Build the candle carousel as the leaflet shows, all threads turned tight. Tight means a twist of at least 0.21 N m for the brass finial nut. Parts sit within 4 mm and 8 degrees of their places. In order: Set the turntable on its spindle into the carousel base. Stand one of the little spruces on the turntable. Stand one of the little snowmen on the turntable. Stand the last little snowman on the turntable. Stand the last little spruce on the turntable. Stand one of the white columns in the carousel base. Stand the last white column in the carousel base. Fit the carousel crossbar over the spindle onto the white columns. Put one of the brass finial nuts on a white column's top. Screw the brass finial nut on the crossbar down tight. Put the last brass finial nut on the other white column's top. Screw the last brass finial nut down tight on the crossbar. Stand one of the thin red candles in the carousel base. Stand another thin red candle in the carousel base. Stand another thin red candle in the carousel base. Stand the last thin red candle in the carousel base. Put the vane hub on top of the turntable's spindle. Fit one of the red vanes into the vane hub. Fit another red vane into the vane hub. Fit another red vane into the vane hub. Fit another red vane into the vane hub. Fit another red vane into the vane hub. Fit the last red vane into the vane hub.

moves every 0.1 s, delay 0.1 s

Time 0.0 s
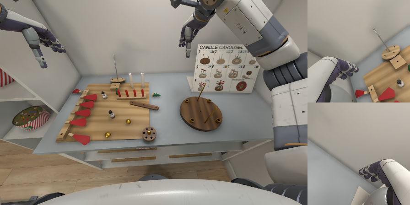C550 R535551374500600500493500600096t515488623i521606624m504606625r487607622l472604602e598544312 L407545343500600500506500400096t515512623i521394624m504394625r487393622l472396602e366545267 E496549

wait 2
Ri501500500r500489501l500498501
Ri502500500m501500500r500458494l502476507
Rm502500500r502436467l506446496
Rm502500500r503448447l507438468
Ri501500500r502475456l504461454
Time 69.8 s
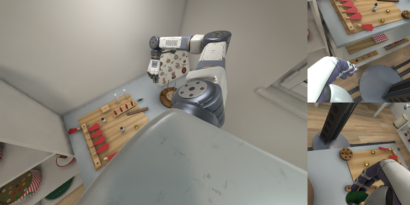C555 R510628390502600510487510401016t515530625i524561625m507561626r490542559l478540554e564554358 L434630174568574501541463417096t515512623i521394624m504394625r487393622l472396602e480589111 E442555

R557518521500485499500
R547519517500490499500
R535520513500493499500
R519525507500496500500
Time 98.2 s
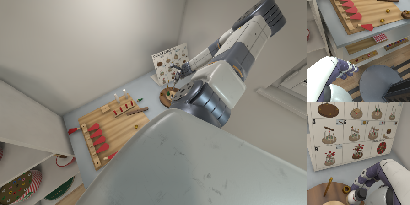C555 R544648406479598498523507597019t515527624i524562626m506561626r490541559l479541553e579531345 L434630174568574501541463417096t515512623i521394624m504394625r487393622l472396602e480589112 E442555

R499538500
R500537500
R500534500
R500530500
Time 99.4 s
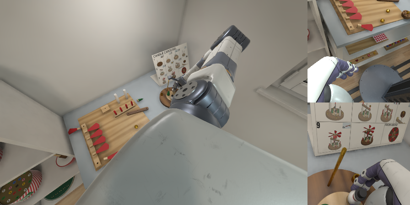C555 R544672406480598498523507597019t515527624i524562626m506561626r490541559l479541553e572550353 L434630174568574501541463417096t515512623i521394624m504394625r487393622l472396602e480589111 E442555

R500506500
R500505500
R501506500
R501507500
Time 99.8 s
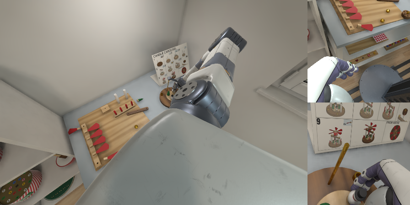C555 R544674406480598497523508597019t515527624i524562626m506561626r490541559l479541553e571552354 L434630174568574501541463417096t515512623i521394624m504394625r487393622l472396602e480589111 E442555

R500508500
hold
hold
hold
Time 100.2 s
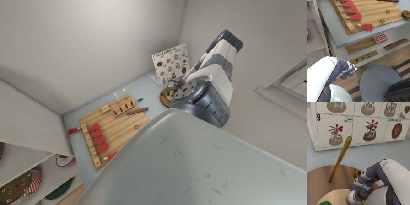C555 R544676406480598497523508597019t515527624i524562626m506561626r490541559l479541553e569554355 L434630174568574501541463417096t515512623i521394624m504394625r487393622l472396602e480589111 E442555

R500500500t500505499i500497499m500499499
Rt500502500i500499500m500499500
Rt500499500i500501500m500501500
Rt500497500i500503500m500503500
Rt500495500i499505500m500505500
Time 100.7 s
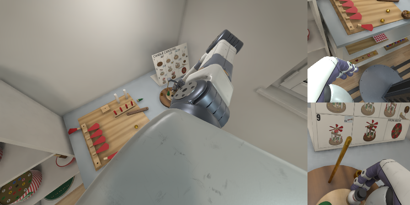C555 R544676406480598497523508597021t514526625i524563626m506562626r490541559l479541553e569554355 L434630174568574501541463417096t515512623i521394624m504394625r487393622l472396602e480589111 E442555

Rt501494500i499509500m500509500r500500502l500500502
Rt501496500i500506500m500506500r500500503
Ri500503499r500500504l501498503
R499498499l501498504
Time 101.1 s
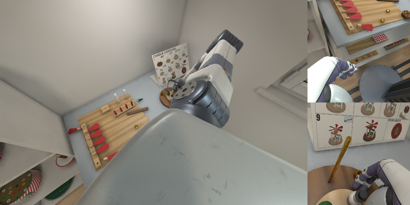C555 R544676406480598497523507597033t514522624i523570626m506569626r490541561l478541555e569554355 L434630174568574501541463417096t515512623i521394624m504394625r487393622l472396602e480589111 E442555

R499488499r500500502
R499476500t502498500i500499500r500500502l500500502
R500467500l500500501
R500463499r500500502l500500501
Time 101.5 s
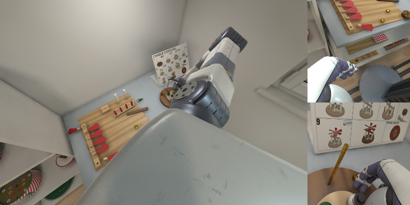C555 R544672406480598497523508597033t514522624i524570625m506570626r490541564l479539558e572550353 L434630174568574501541463417096t515512623i521394624m504394625r487393622l472396602e480589111 E442555

R501462499t501498500r500499501
R500461500r500499501
R500461500t500499500
R500461500t499501500
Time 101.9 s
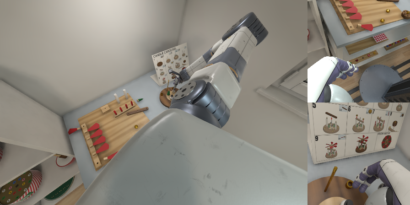C555 R544656406481598497523507597035t516520624i524569625m506570626r490540566l479539559e577539348 L434630174568574501541463417096t515512623i521394624m504394625r487393622l472396602e480589111 E442555

R500461500t499504500
R500461500
R500462500
R500462501
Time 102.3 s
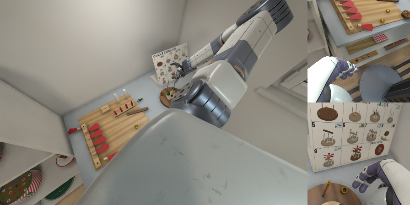C555 R544640406481598497523507597032t515522624i524569625m506570626r490540566l479539559e579526343 L434630174568574501541463417096t515512623i521394624m504394625r487393622l472396602e480589111 E442555

R500467500
R500474500
R500485500
hold
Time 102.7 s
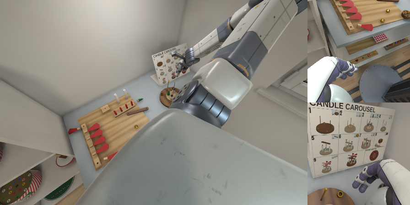C555 R544626406481598497523507597031t515523624i524569625m506570626r490540566l479539559e577514339 L434630174568574501541463417096t515512623i521394624m504394625r487393622l472396602e480589111 E442555

hold
hold
hold
hold
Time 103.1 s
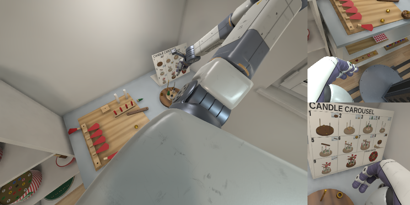C555 R544625406480598497523508597031t515523624i524569625m506570626r490540566l479539559e576513338 L434630174568574501541463417096t515512623i521394624m504394625r487393622l472396602e480589111 E442555

R498501500
R493502502500498500500
R485505504500495500500
R476508505500493500500
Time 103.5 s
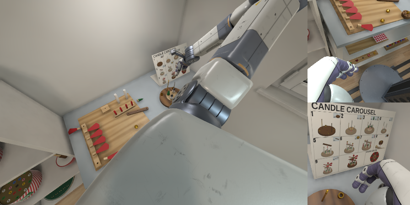C555 R542625406480598497521507597031t515523624i524569625m506570626r490540566l479539559e576513339 L434630174568574501541463417096t515512623i521394624m504394625r487393622l472396602e480589112 E442555

R467510506500491500500e497517513
R460511506500489501500e496521515
R453513505500487501500e495527517
R447515504500486501500e492531519
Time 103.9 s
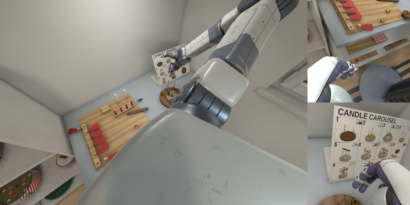C555 R528630408480598494507508599031t515523624i524569625m506570626r490540566l479539559e574520344 L434630174568574501541463417096t515512623i521394624m504394625r487393622l472396602e480589111 E442555

R440515503500485502500e491535519
R436515501500484503500
R434513498499484504500
R433511495499484506500
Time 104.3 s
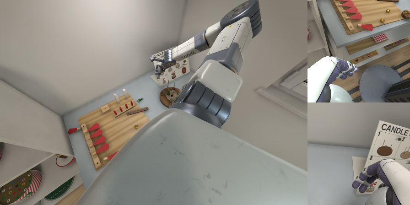C555 R503636409480597489485508599031t515523624i524569625m506570626r490540566l479539559e571534351 L434629174568574501541463417096t515512623i521394624m504394625r487393622l472396602e480589111 E442555

R434510493500485507500
R435508491500485508500
R440506490499486508500e485553505
R444504489498487509500e485558500
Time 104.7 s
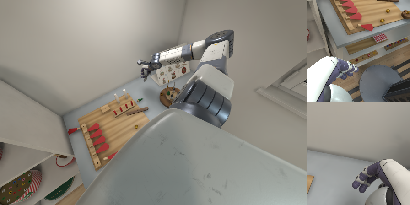C555 R476639405473595482463507593031t515523624i524569625m506570626r490540566l479539559e566554357 L434629174568574501541463417096t515512623i521394624m504394625r487393622l472396602e480589111 E442555

R454505490498489510500e486559494
R461504492498491511500e486557489
R469505493497492511500e486556485
R477507493497493511500e486556480
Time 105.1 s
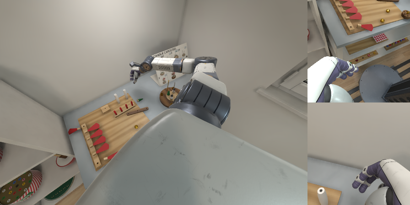C555 R457641401464590474449504586031t515523624i524569625m506570626r490540566l479539559e560578355 L434630174568574501541463417096t515512623i521394624m504394625r487393622l472396602e480589111 E442555

R485509494497494512500e487553475
R493512495497496512500e488549471
R500516495496497512500e488546469
R506519495497498512500e488542467
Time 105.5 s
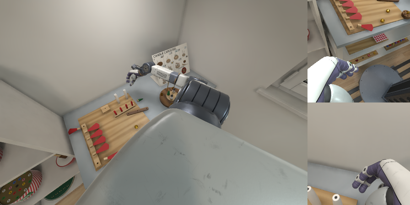C555 R451645398452581467442499582031t515523624i524569625m506570626r490540566l479539559e554600345 L434630174568574501541463417096t515512623i521394624m504394625r487393622l472396602e480589111 E442555

R511522494497500511500e489538465
R515525493497501510500e490534465
R517526492498502510500e491529466
R518526491499502509500e492525467
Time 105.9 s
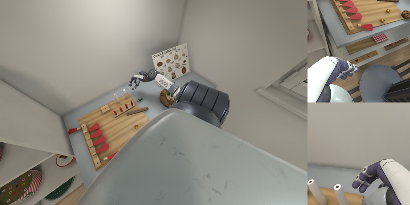C555 R456655395438569463443493582031t515523624i524569625m506570626r490540566l479539559e549619328 L434630174568574501541463417096t515512623i521394624m504394625r487393622l472396602e480589111 E442555

R519525490499503508500e492520469
R518524489498503506500e493517472
R516521490499503505500e494513476
R514518491499503505500e495511480
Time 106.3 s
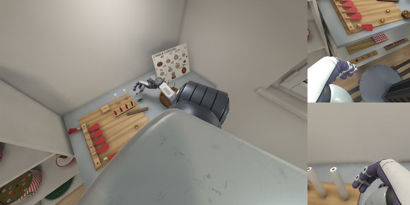C555 R463664392431563464447490584031t515523624i524569625m506570626r490540566l479539559e546625318 L434630174568574501541463417096t515512623i521394624m504394625r487393622l472396602e480589111 E442555

R511515492e496508484
R508511494500501502500
R504505497500501501500
R502502499
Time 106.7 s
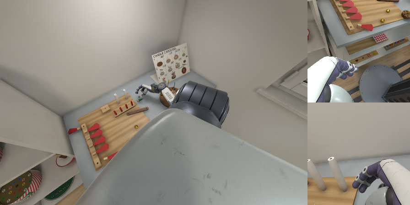C555 R467669389427560466450487586031t515523624i524569625m506570626r490540566l479539559e545628311 L434630174568574501541463417096t515512623i521394624m504394625r487393622l472396602e480589111 E442555

hold
hold
Rt500498500i500502500m500502500
hold
Ri500502500
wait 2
R500509500
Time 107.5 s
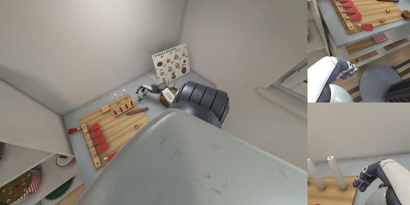C555 R467669389427560466450488586035t515522624i524572625m506572626r490540566l479539559e545629311 L434630174568574501541463417096t515512623i521394624m504394625r487393622l472396602e480589111 E442555

R500518499
R499524499
R499526499501501500500
R500526499
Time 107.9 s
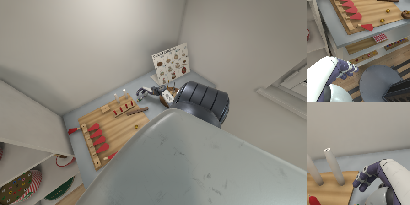C555 R467677388427560466450488586035t515522624i524572625m506572626r490540566l479539559e542629311 L434630174568574501541463417096t515512623i521394624m504394625r487393622l472396602e480589111 E442555

R500524499
R500518501
R500514501
R501507501
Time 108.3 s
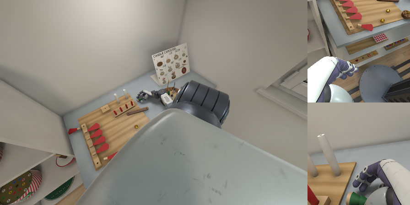C555 R467686388427560467451487586035t515522624i524572625m506572626r490540566l479539559e536630313 L434630174568574501541463417096t515512623i521394624m504394625r487393622l472396602e480589111 E442555

hold
hold
R500500499t500505500i500495500m500494500
hold
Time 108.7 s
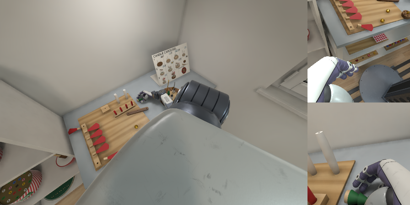C555 R467687388427560468451487586033t515522624i524571626m506571626r490540566l479539559e536629313 L434630174568574501541463417096t515512623i521394624m504394625r487393622l472396602e480589111 E442555

Rt500505500i500495500m500494500
Rt500504500i500494500m500494500
Rt500504500i500495500m500494499
Rt500504500i500494500m500494499
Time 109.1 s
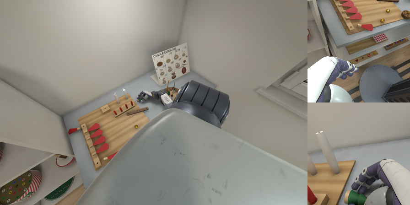C555 R467687388427560468451487586022t515528624i524564626m506564626r490540566l479539559e536630313 L434630174568574501541463417096t515512623i521394624m504394625r487393622l472396602e480589111 E442555

Rt500504500i500494500m500494500
Rt500502499i500498499m500499499
R500501500t500506498i499497498m500498498r500500498l500500498
Ri499498499r500500497
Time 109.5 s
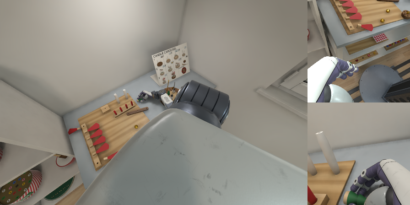C555 R467687388427560468451487586018t515528625i524561626m506561626r490540566l479539559e536630313 L434630174568574501541463417096t515512623i521394624m504394625r487393622l472396602e480589111 E442555

Rt500508498i499496499m500497499l501500497
Rt500507499r500500497
Rt500505499i500496499r500500497l501501498
Rr500501498
Rl500501499
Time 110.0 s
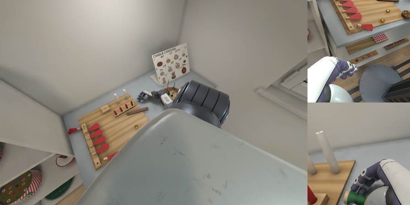C555 R467687388427560468451487586017t515529624i524562626m507561625r490540561l479539556e536630313 L434630174568574501541463417096t515512623i521394624m504394625r487393622l472396602e480589111 E442555

hold
R500495500
R501485498500499499500
R505478491503496495500
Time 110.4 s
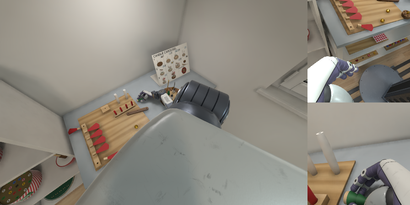C555 R467686388427560467451487586016t515529624i524561625m507560625r490541561l479540555e536630313 L434630174568574501541463417096t515512623i521394624m504394625r487393622l472396602e480589111 E442555

R511476478506491490500
R513477465511486485500t501506499
R511479456516481480500r499501499l500500499
R505481452520478478500
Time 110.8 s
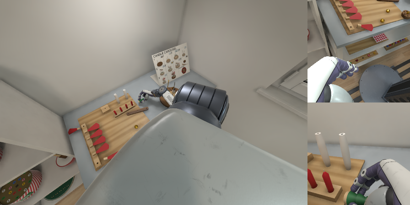C555 R472677378443575466437487576016t515530624i524561625m507560625r490541561l479540555e549629307 L434630174568574501541463417096t515512623i521394624m504394625r487393622l472396602e480589111 E442555

R499484453522476478500
R492487455525476480500r500500499
R487490458527476483500
R482492459528476485500e505499493
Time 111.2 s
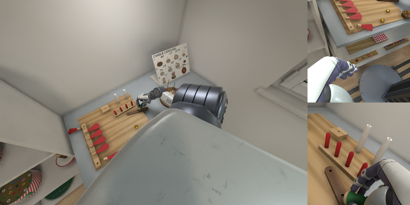C555 R472672359479596483412489547016t515530624i524561625m507560625r490542560l479540554e564623304 L434630174568574501541463417096t515512623i521394624m504394625r487393622l472396602e480589111 E442555

R478494461529476487500e498503491
R474497463530476490500e493506488
R471500465531476493500e492508486
R469503467532477497500e490509484
